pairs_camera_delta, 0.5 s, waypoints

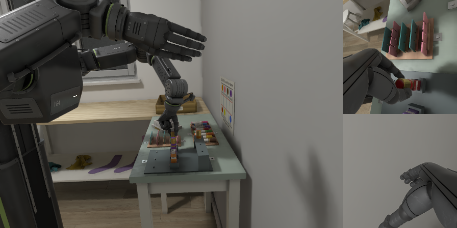R 25 -158 427, 75 -2 66, 60 45 -67, 81, tips 13 -10 103, 18 89 104, 3 90 105, -11 90 102, -24 88 86. L 7 82 882, 22 98 4, 61 -10 -79, 10, tips 13 -22 104, 13 -53 106, 5 -37 54, -8 -35 49, -18 -35 44. Base. Camera 398, -6 -96 -27

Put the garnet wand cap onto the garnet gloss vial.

R: position x=+0 y=+0 z=+0 rotation rx=-0.1 ry=+0.0 rz=+0.0 | L: position x=+0 y=+1 z=-2 rotation rx=-0.9 ry=-25.8 rz=-7.5 grip=+8 thumb thumb_x=+0 thumb_y=+7 thumb_z=+0 index index_x=+0 index_y=-8 index_z=-1 middle middle_x=+0 middle_y=+1 middle_z=+2 ring ring_x=+0 ring_y=+0 ring_z=+2 little little_x=+0 little_y=+1 little_z=+2
